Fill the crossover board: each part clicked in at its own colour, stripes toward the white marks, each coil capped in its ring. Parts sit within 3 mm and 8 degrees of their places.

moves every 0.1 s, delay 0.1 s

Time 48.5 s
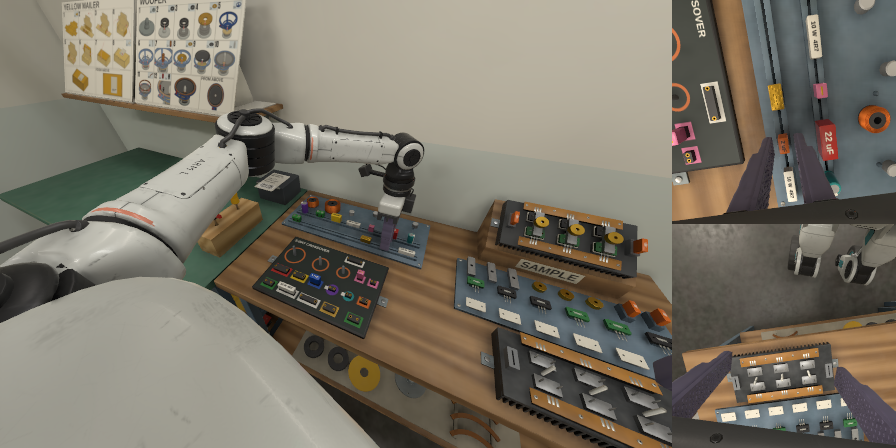C540 R591563259500600500424500565128e614508188 L534615365500600500541500591025e463535343 E541540

hold
hold
L500500500500500500474
hold
hold
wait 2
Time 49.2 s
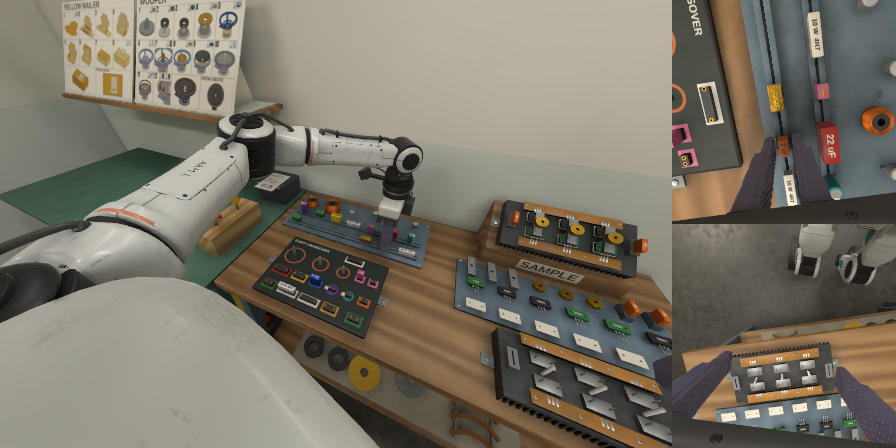C540 R591563259500600500424500565128e614508188 L534616365500600500541500591012e463536343 E541540

hold
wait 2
L500489500
L499479497
L491483481
L483495464e477491502
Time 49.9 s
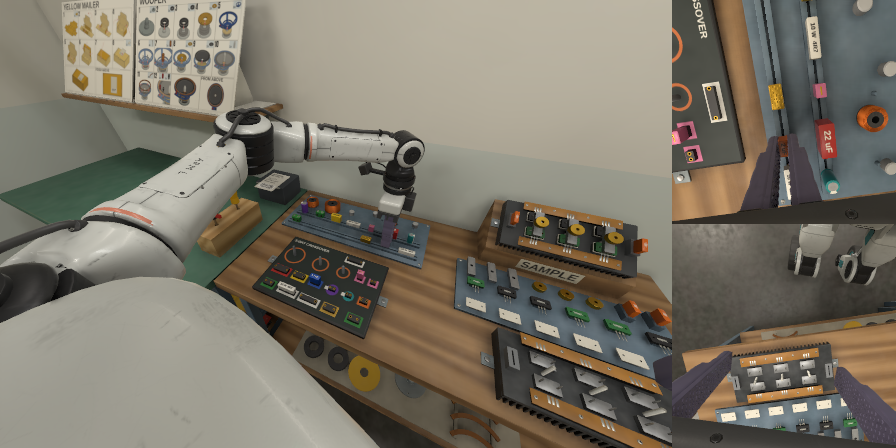C540 R591563259500600500424500565128e613508188 L534610363501600500541499591010e460533343 E541540

L479500455
L478500451
L477500450
L477500450
L479500454e487496499
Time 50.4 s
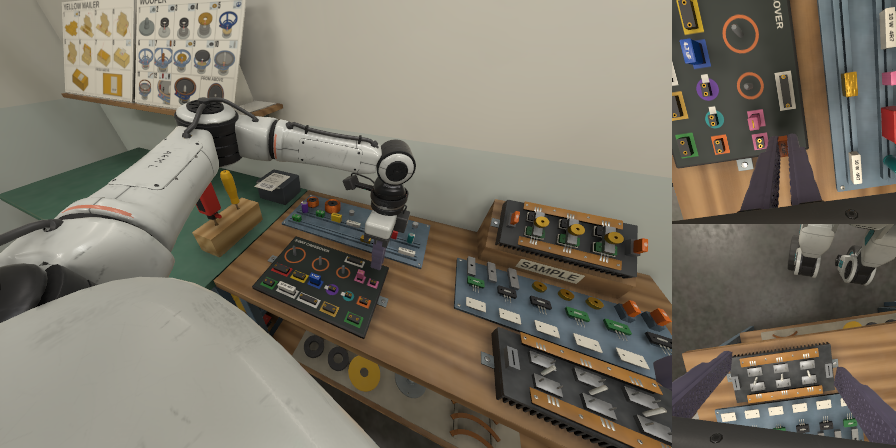C540 R591563259500600500424500565128e614508188 L523610340501600501541499591010e449531343 E541540

L482501461
L488505473
L493508485
L497506494
hold
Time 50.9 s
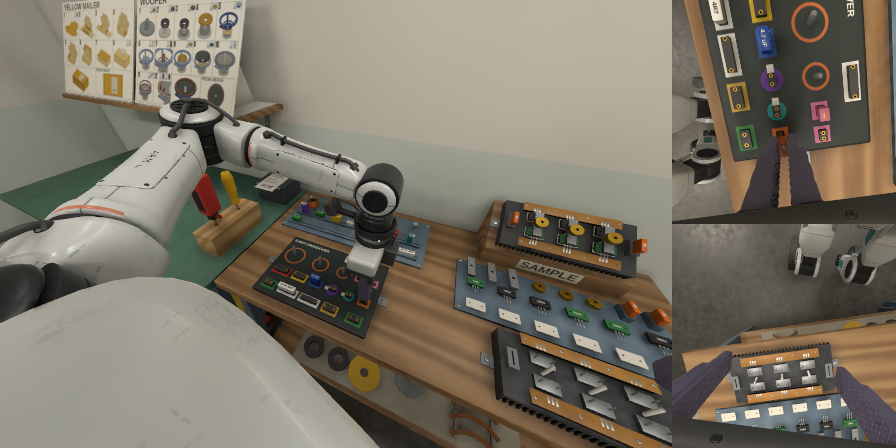C540 R591563259500600500424500565128e614508188 L515612323500600500541499591010e444531343 E541540

hold
hold
L501502500
L501504500
L500505500
L500506500
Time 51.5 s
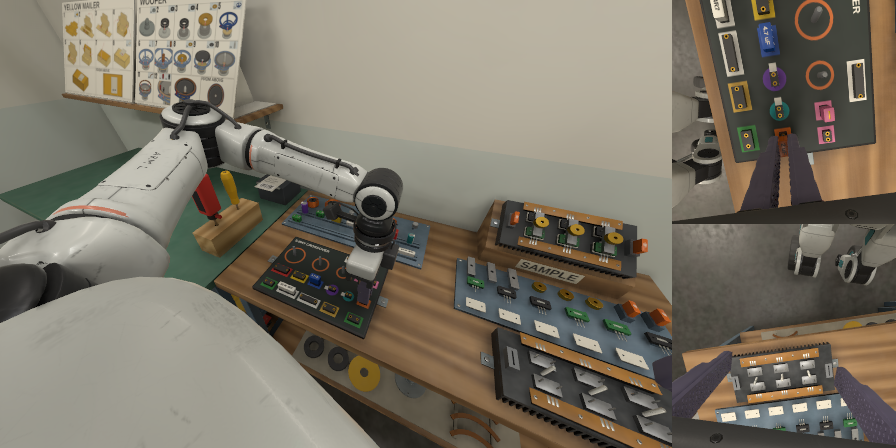C540 R591563259500600500424500565128e614508188 L515613322500600500541500591010e444532343 E541540

L500508500
L500511500
L500514500
L500515500
L500514500
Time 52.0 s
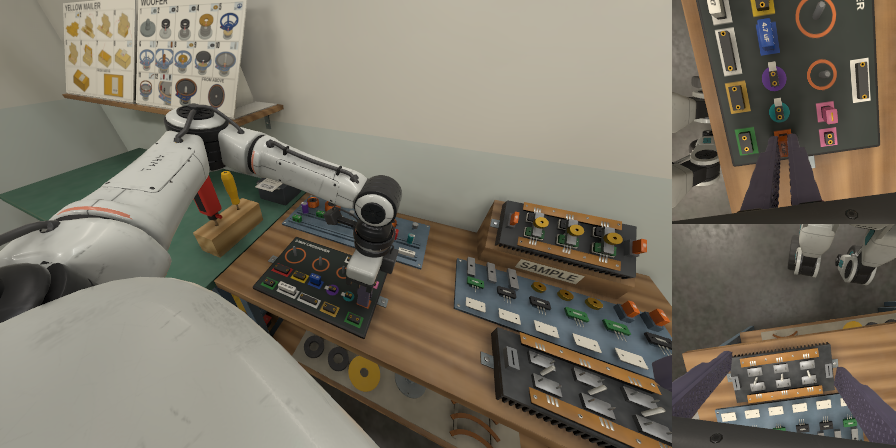C539 R591563259500600500424500565128e614508188 L516616322500600500541499591010e445533344 E541540

L499513500
L499506500
L499499500
L500498500
L500497500
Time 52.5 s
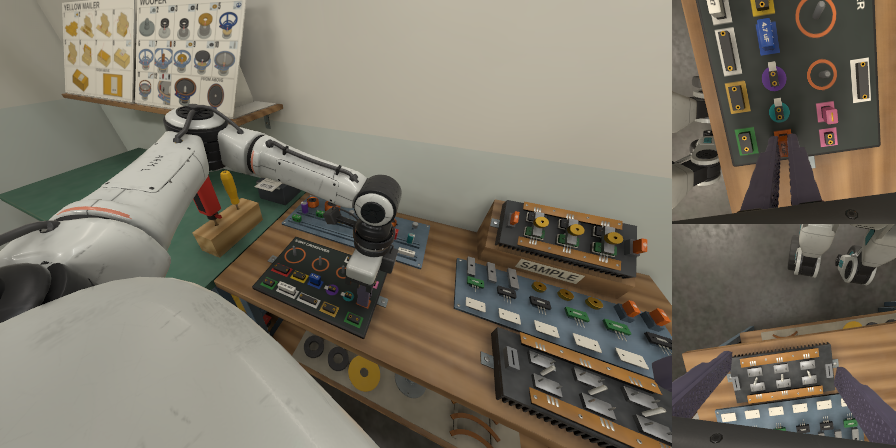C540 R591563259500600500424500565128e613508188 L515615322500600500541500591010e444533343 E541540

hold
hold
L500497500500500500510
hold
hold
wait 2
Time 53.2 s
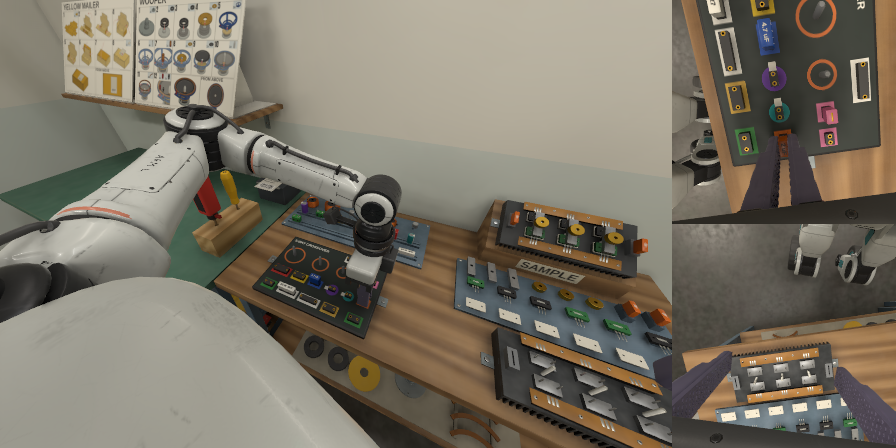C540 R591563259500600500424500565128e614508188 L515615322500600500541500591020e445533343 E541540

hold
L499499500
L500490500
L502479501e499489499
L508471509e504485498
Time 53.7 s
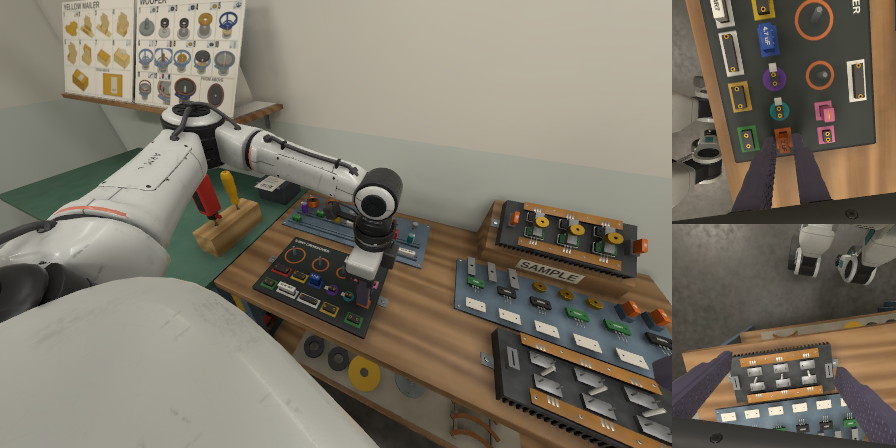C540 R591563259500600500424500565128e614508188 L515611322500600500541500591020e444532343 E541540

L517470519500500501505e510486499
L527480529e519493500
L533490537e526497500
L535497540e530500499
L537500540e533503498
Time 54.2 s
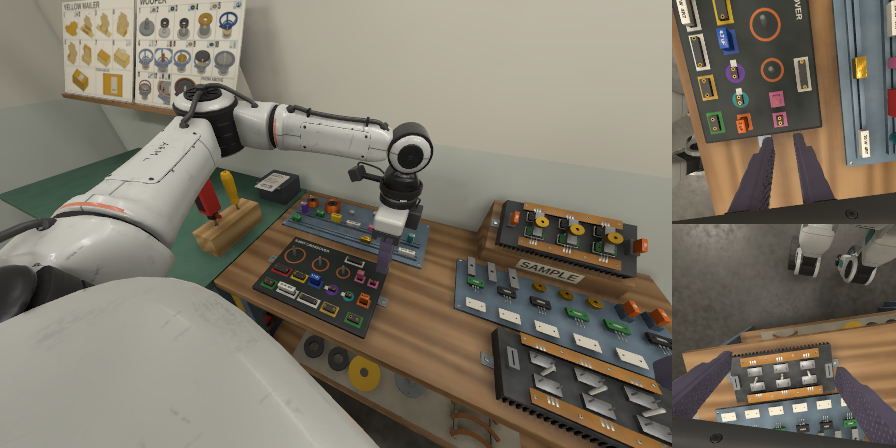C540 R591563259500600500424500565128e614508188 L528600337499600499541501591025e452527343 E541540

L537502541e536504496
L535504540e537505494
L529512533
L522520524
L512523513
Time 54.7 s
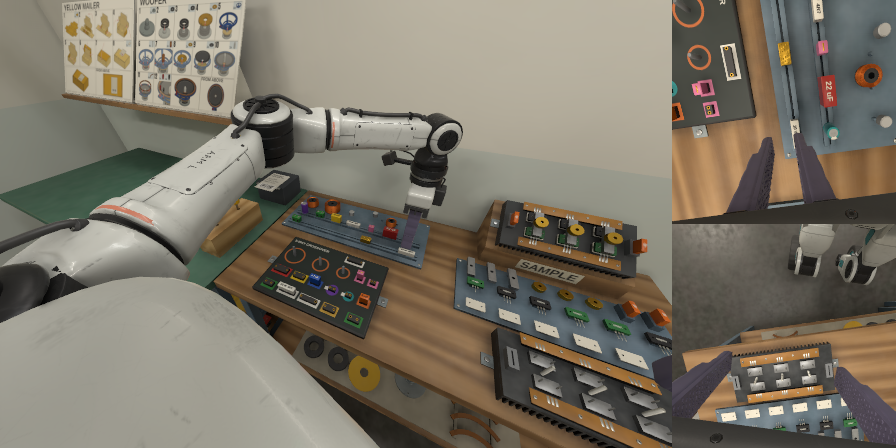C540 R591564259500600500424500565128e613508188 L546604356499600499541502591025e472530340 E541540

L504521505
L500513501
hold
hold
hold
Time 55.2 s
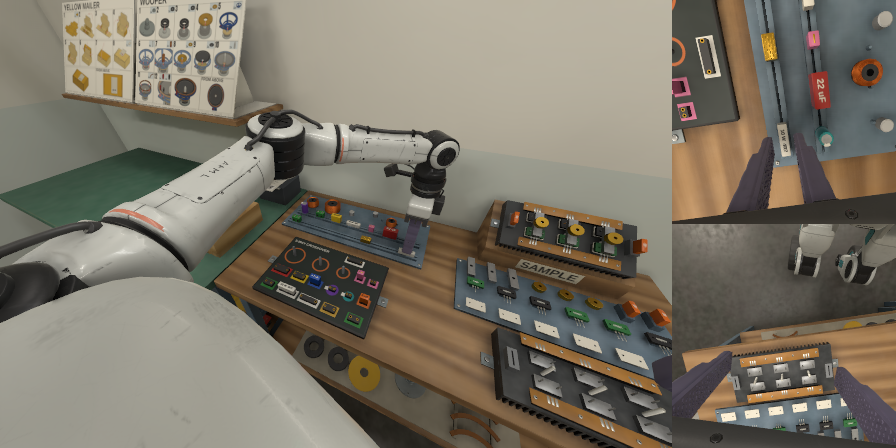C540 R591563259500600500424500565128e614508188 L548611359499600500541500591025e476535340 E541540

L500507500
L500514500
L500514500
L500509500
L500504500500500499500
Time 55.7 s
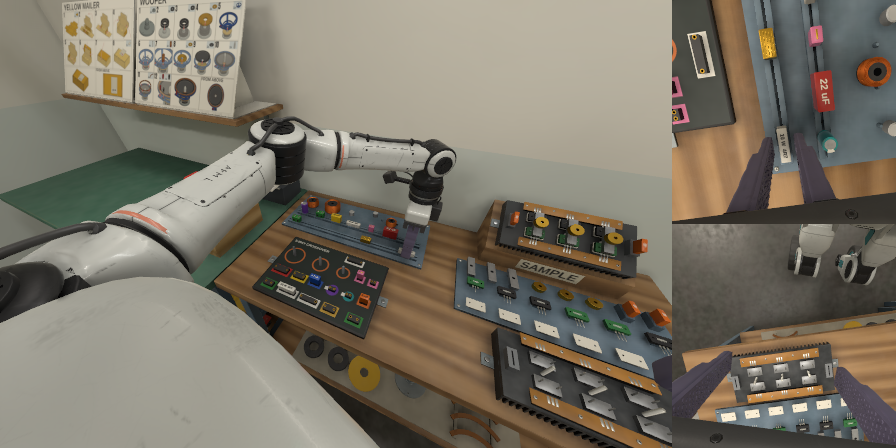C540 R591564259500600500424500565128e614508188 L548616359499600500541500591025e476537340 E541540

hold
hold
L500500500500500500474
hold
hold
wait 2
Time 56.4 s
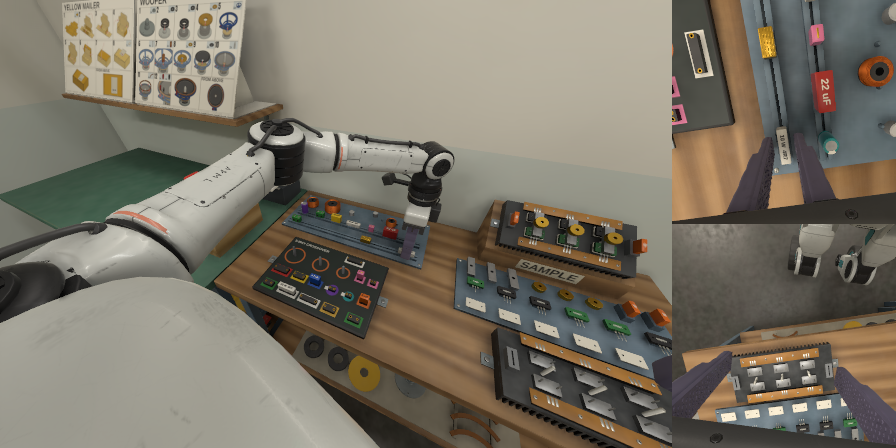C540 R591563259500600500424500565128e614508188 L548616359500600500541500591013e476537340 E541540

hold
hold
hold
L500489500
L498478499e496485500
L487471498
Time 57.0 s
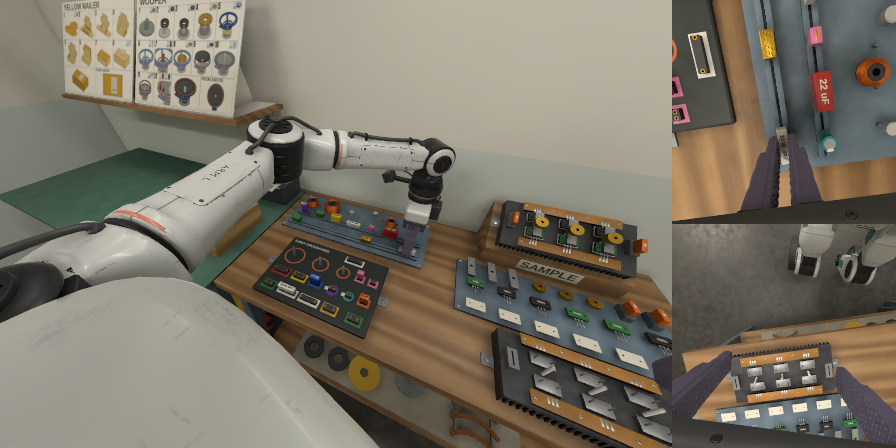C540 R591563259500600500424500565128e614508188 L547611358501600500541500591010e475534340 E541540

L473471496
L460479493
L451490492
L448498491
L449503491
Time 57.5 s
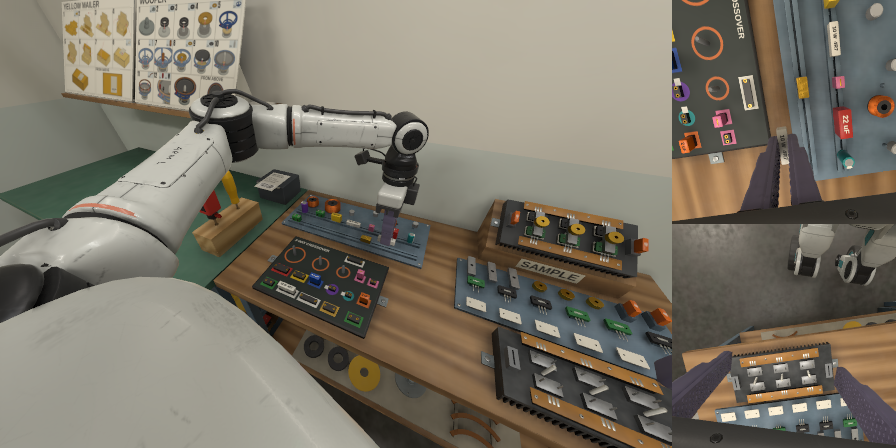C540 R591563259500600500424500565128e614508188 L526602355501600501541499591010e451529343 E541540

L458512493e461502498
L469520495
L484522497
L495520499
L500512500
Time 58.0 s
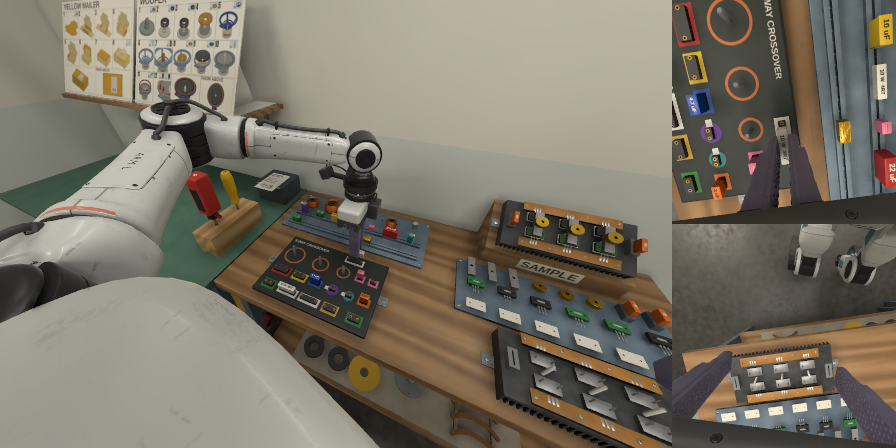C540 R591563259500600500424500565128e614508188 L512610352500600500541500591010e438532342 E541540

hold
hold
hold
L499502500
L499504500
L500506500
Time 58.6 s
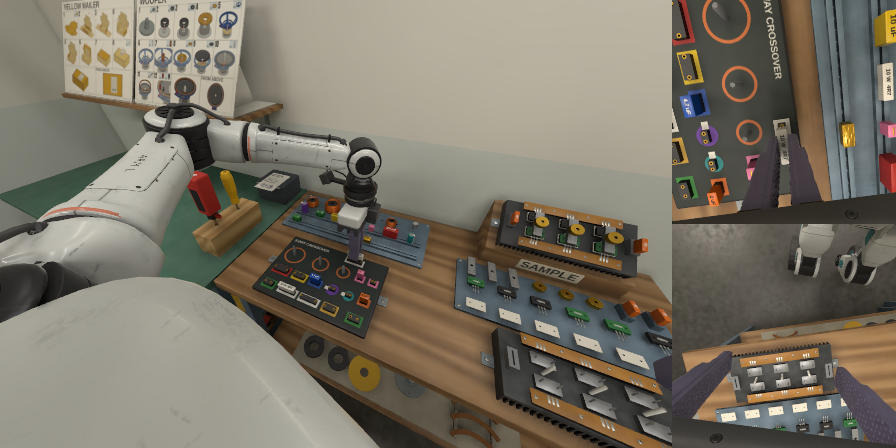C540 R591563259500600500424500565128e614508188 L512613352500600500541500591010e438533342 E541540

L500506500
L500508500
L500511500
L499514500
L499516500
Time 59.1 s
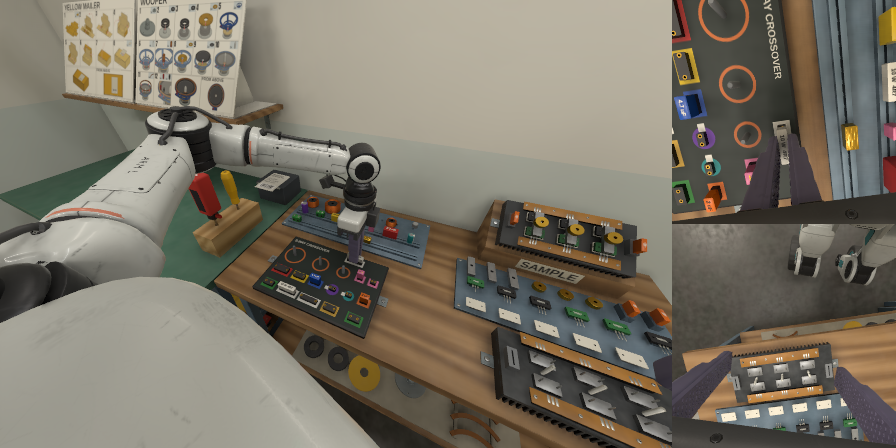C539 R591563259500600500424500565128e614508189 L512615353501600500541499591010e438534343 E541540

L499514500
hold
L499507500
L499500500
L499498500
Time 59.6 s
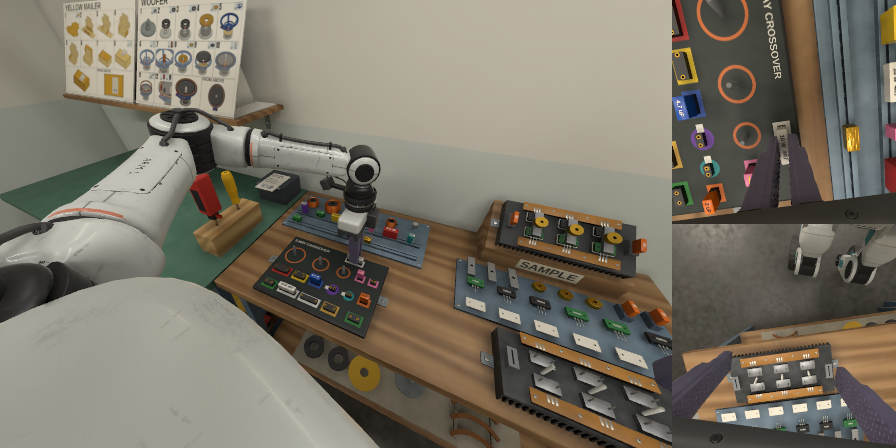C540 R591563259500600500424500565128e614508188 L512615352501600500541500591010e438534343 E541540

hold
hold
hold
L500498500500500501510
hold
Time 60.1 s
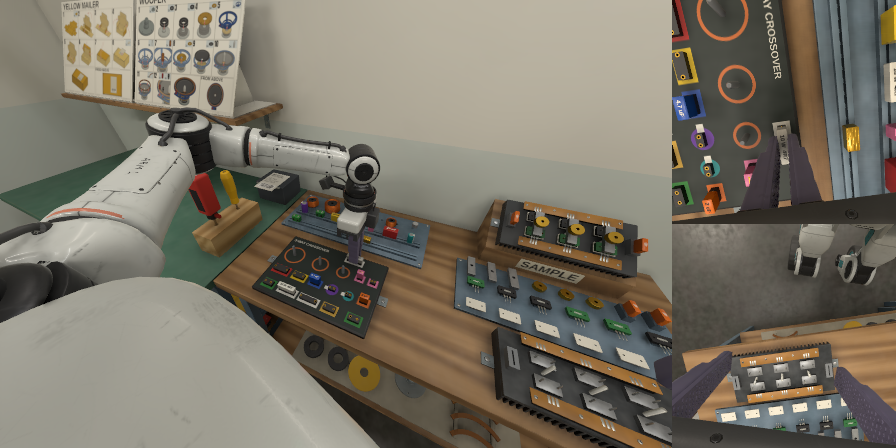C540 R591563259500600500424500565128e613508188 L512615352500600500541500591010e438534343 E541540

hold
hold
hold
hold
L500499500
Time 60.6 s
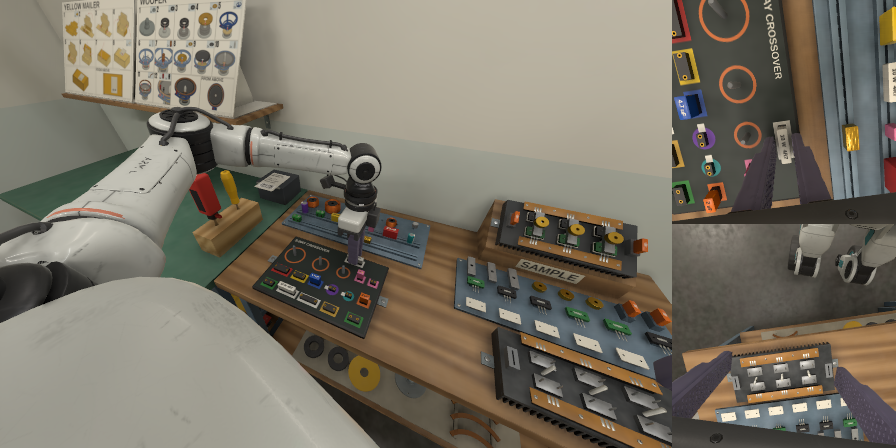C540 R591563259500600500424500565128e614508188 L512615352500600500541500591020e439534343 E541540

L500489500
L501479503
L508479517
L516485532500500500508e521493502
L520493538e527495502
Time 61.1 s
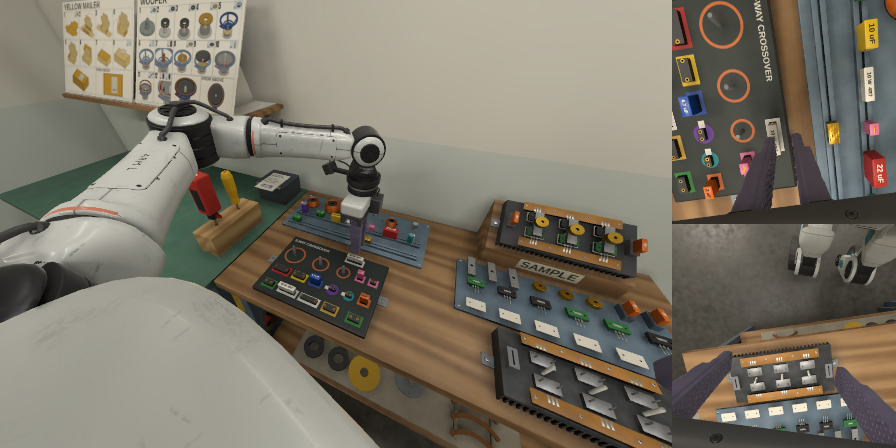C540 R591563259500600500424500565128e614508188 L514607358500600500541500591020e440532343 E541540

L518500536e528501502
L512508524e519505501
L506513512e508505500
L501511504
L500504501
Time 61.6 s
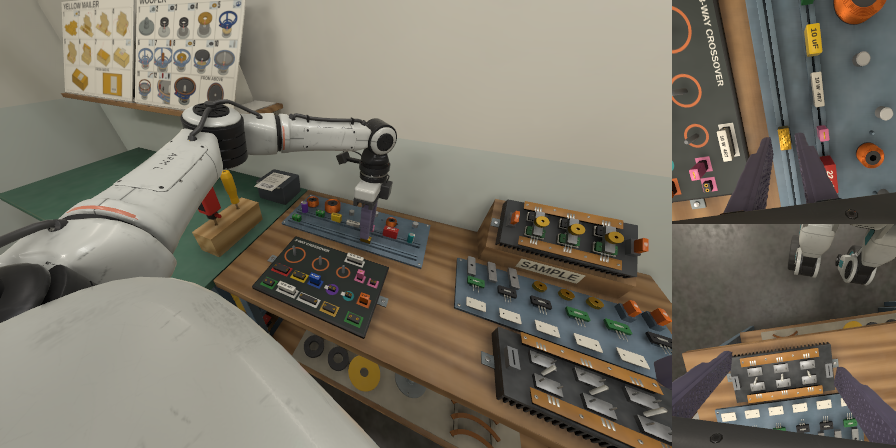C540 R591563259500600500424500565128e613508188 L521609371500600500541501591028e451532344 E541540

hold
hold
L500508500
L500515500
L500515500
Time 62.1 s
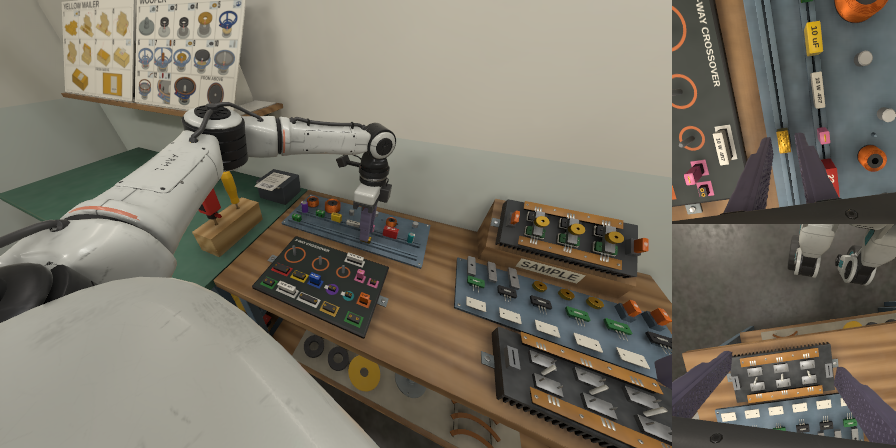C540 R591563259500600500424500565128e613508188 L521612371500600500541500591028e451533344 E541540

L501510500
hold
L500502500
L500501500500500500471
hold
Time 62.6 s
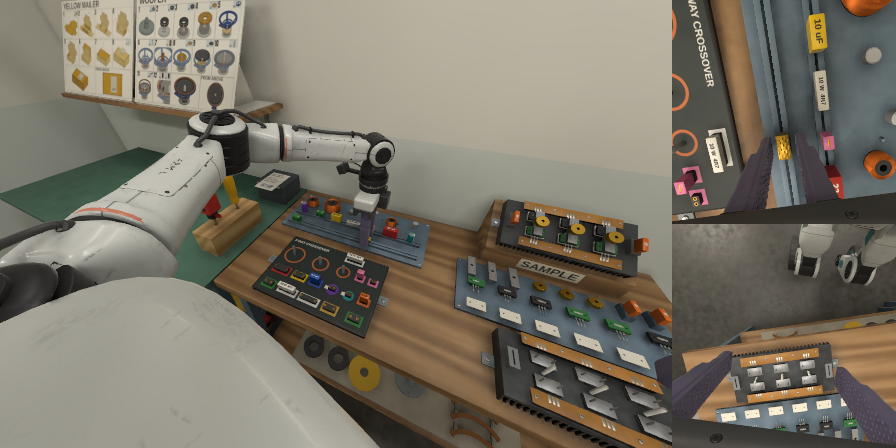C540 R591563259500600500424500565128e613508188 L521616371500600500541500591028e452535344 E541540

hold
hold
hold
hold
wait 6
L500488500
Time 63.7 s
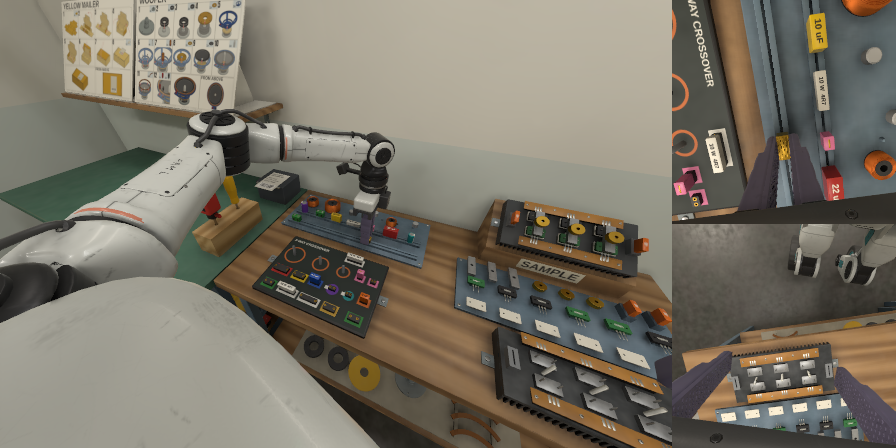C540 R591563259500600500424500565128e613508188 L521616371500600500541500591013e452535344 E541540

L499477497
L494470488
L488470477
L483478464e473487497
L479489455e470491496
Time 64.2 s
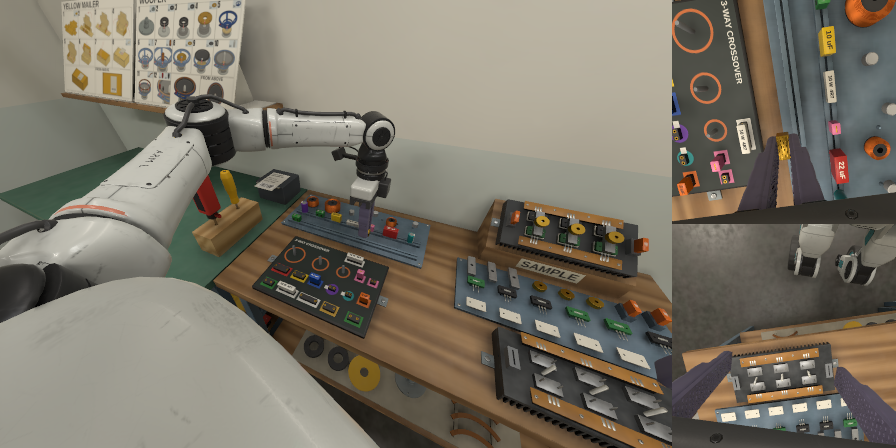C540 R591563259500600500424500565128e613508188 L517603363500600501541499591013e446531343 E541540

L476496452e470496495
L476500451
L476501451
L476501451
L477501451
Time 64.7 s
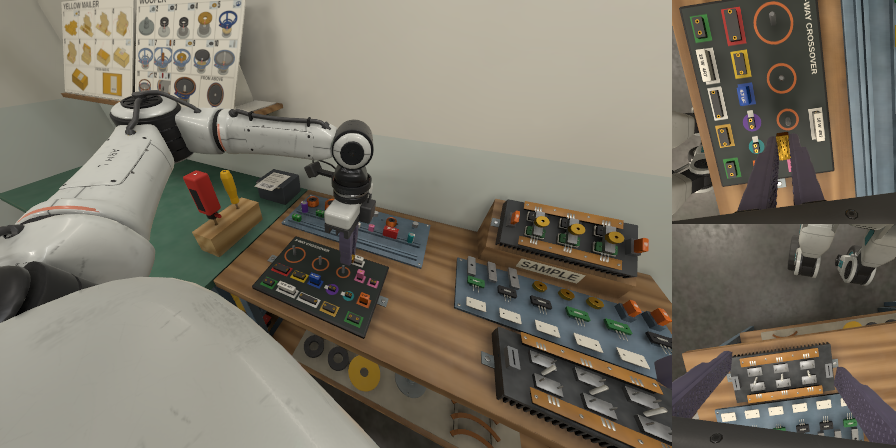C540 R591563259500600500424500565128e613508188 L503601334500600501541499591013e429529340 E541540

L478503453e486501496
L483513464e491503498
L489524477e496508500
L495526489e500508501
L499521496
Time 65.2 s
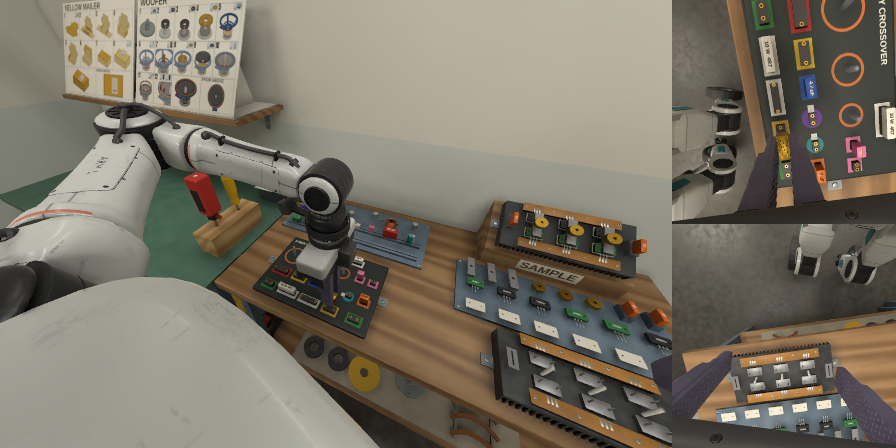C540 R591564259500600500424500565128e614508188 L496609318500600500541500591013e424532339 E541540

L500511499
hold
hold
L500502501
L500504501
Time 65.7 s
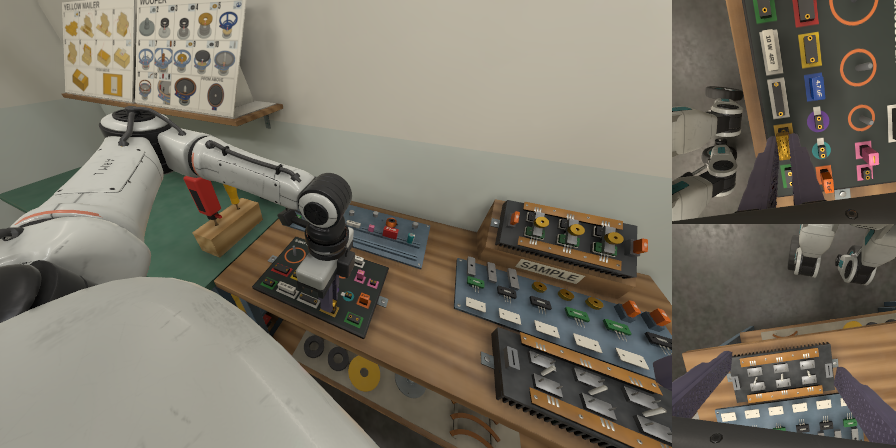C540 R591563259500600500424500565128e614508188 L496613318500600500541500591013e425533339 E541540

L500505501
L500506500
L500508500
L500512500
L500515500
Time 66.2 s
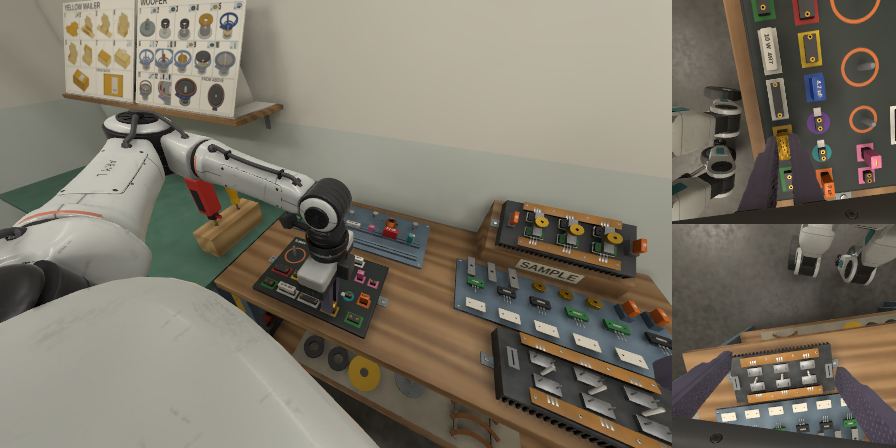C539 R591563259500600500424500565128e614508189 L496615318500600500541500591013e425534340 E541540

L500517500
L500517500
hold
L500507500
L500500500
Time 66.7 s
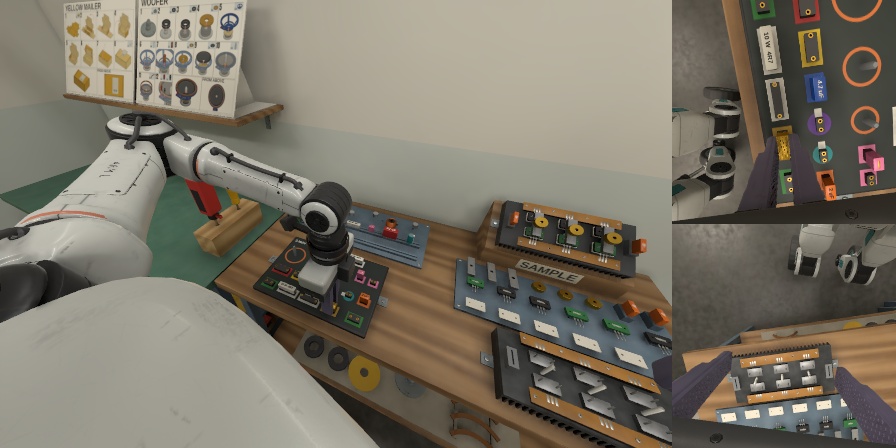C539 R591563259500600500424500565128e614508189 L496616318500600501541500591013e426535340 E541540

L500498500
hold
hold
hold
L500498500500500500510
hold
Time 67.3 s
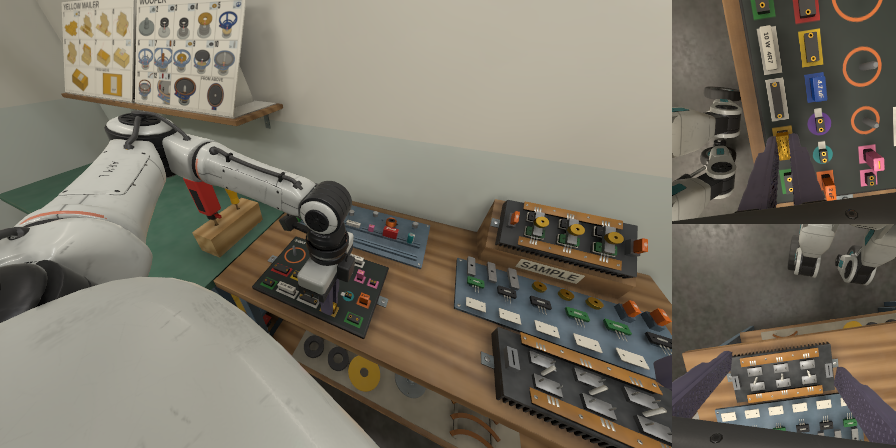C540 R591563259500600500424500565128e613508188 L496616318500600500541500591013e425535339 E541540

hold
hold
L500498500
L500489500
L500479502
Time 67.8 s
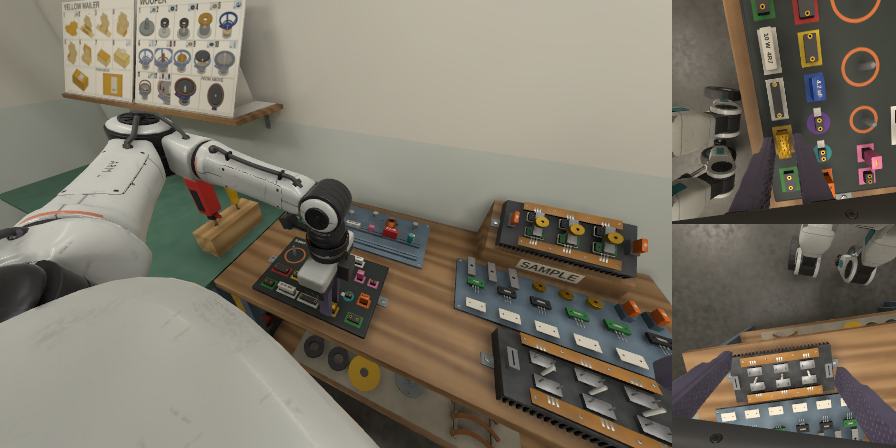C540 R591563259500600500424500565128e614508188 L496613318500600500541500591023e425534339 E541540

L505472511
L510470522500500500503
L516479533e508488501
L521490543
L523496547
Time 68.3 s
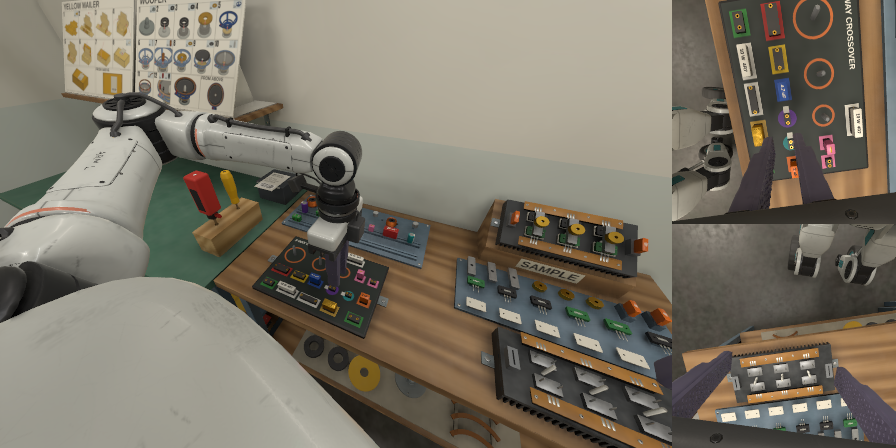C540 R591563259500600500424500565128e614508188 L501601329500600500541500591023e426529339 E541540

L522499548
L522501548
L523501548
L523501548e527497504
L523501548
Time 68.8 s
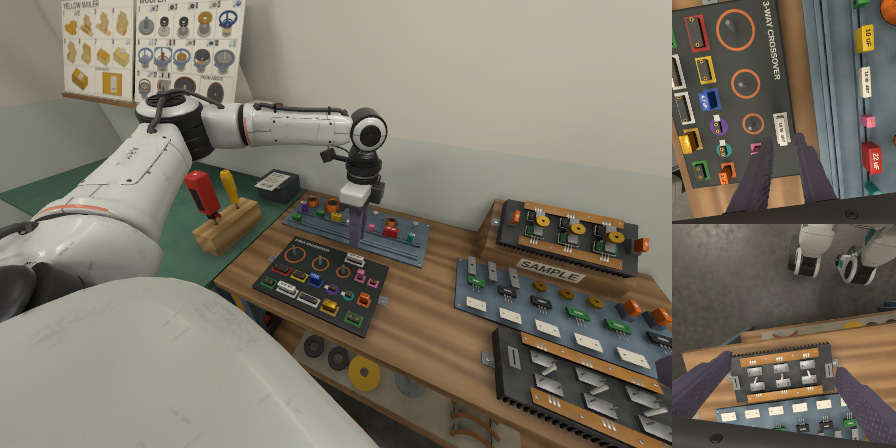C540 R591563259500600500424500565128e613508188 L514600358500600499541501591026e442528342 E541540

L523501549
L522503547
L519508540
L515515531
L508519518
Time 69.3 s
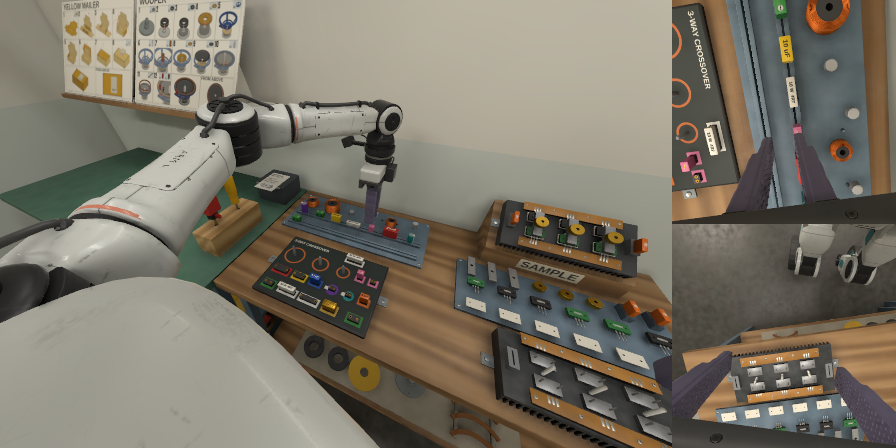C540 R591563259500600500424500565128e613508188 L524602380500600499541501591026e458531343 E541540

L503519506
L501513501
L500505500
hold
hold
L500509500e501500500
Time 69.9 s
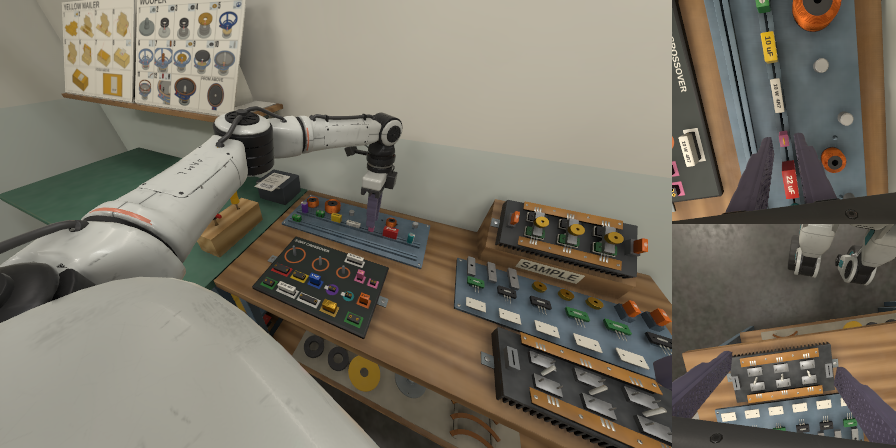C540 R591563259500600500424500565128e614508188 L526609383500600500541500591026e462535343 E541540

L500518500
L500517500
L500512500
L500506500
L500502500
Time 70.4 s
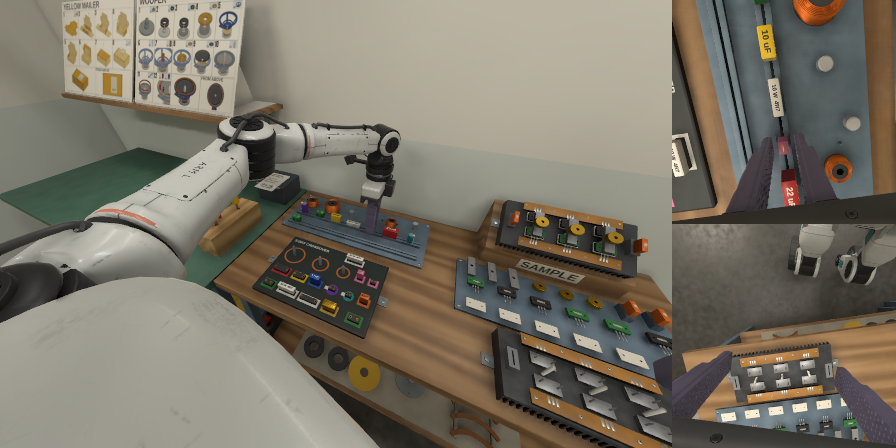C540 R591563259500600500424500565128e614508188 L526616382500600500541500591026e463537343 E541540

hold
L500500500500500500473
hold
hold
hold
hold
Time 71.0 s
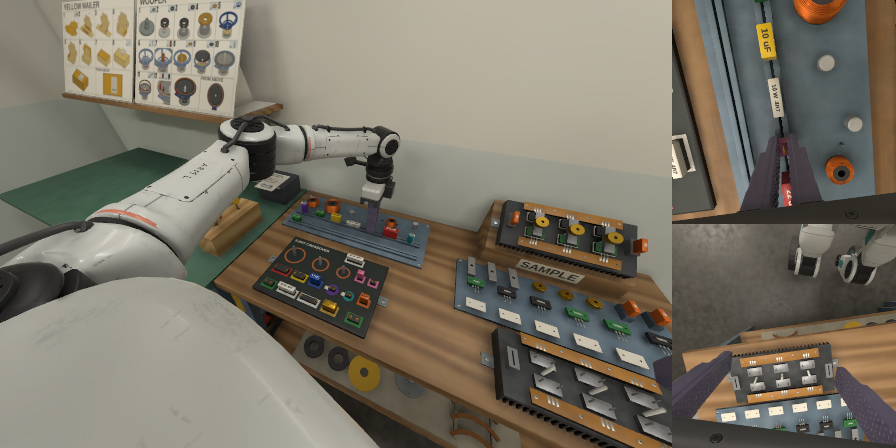C540 R591563259500600500424500565128e614508188 L526616383500600500541500591010e463537343 E541540

hold
L500488500
L500476497
L498470486
L497470473
L496478460e477484500
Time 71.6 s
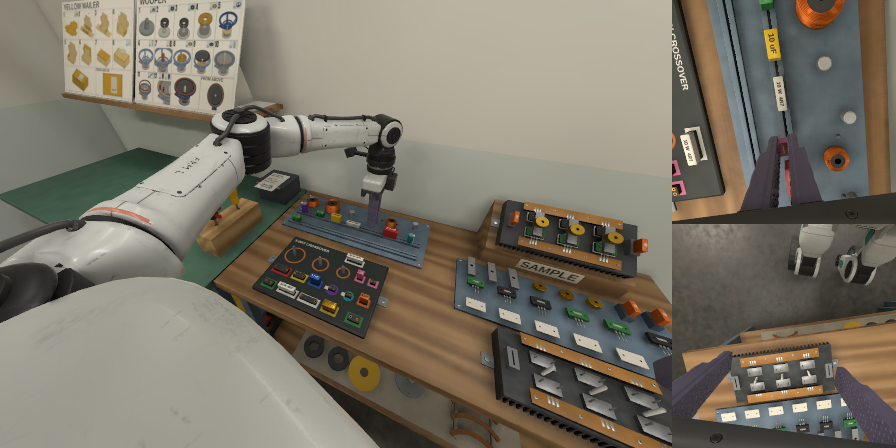C540 R591563259500600500424500565128e614508188 L526607380500600501541499591010e460533343 E541540

L495489450e479488500
L494497446e481495500
L495500445e486498500
L495501445e489496499
L495503447
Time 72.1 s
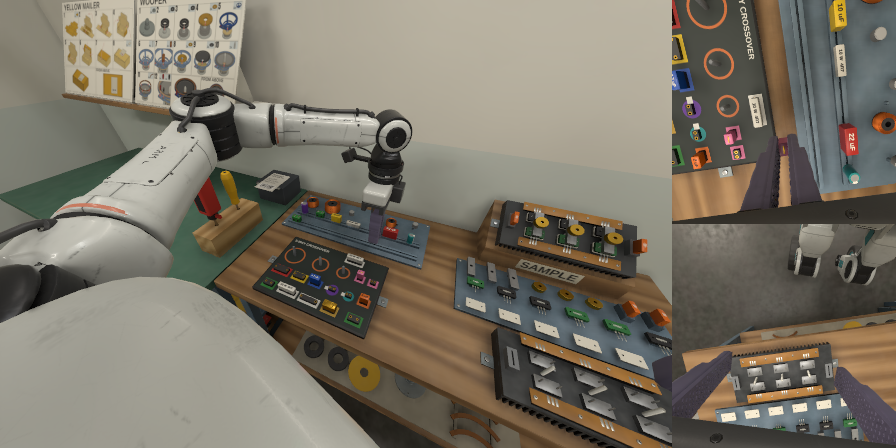C540 R591564259500600500424500565128e614508188 L523601354500600501541499591010e449529343 E541540

L497513459
L499523474
L499526487
L500522496
L500512499
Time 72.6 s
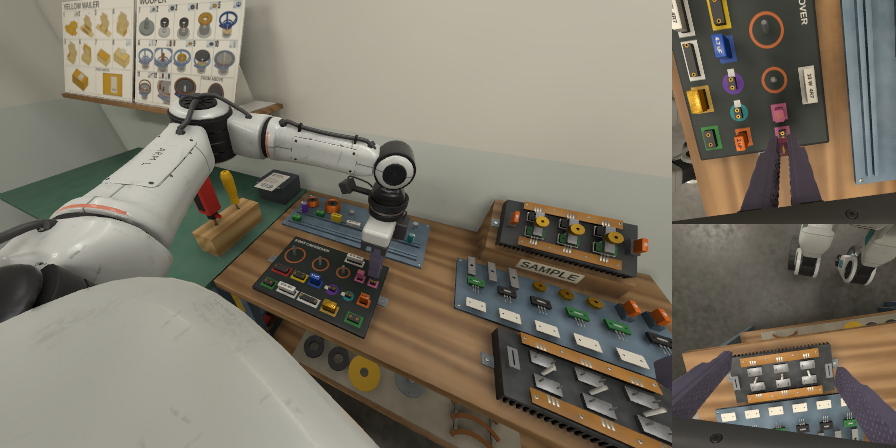C540 R591563259500600500424500565128e613508188 L522609335500600500541500591010e448530343 E541540

hold
L500500500
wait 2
L500502500
L500504500
L500505500
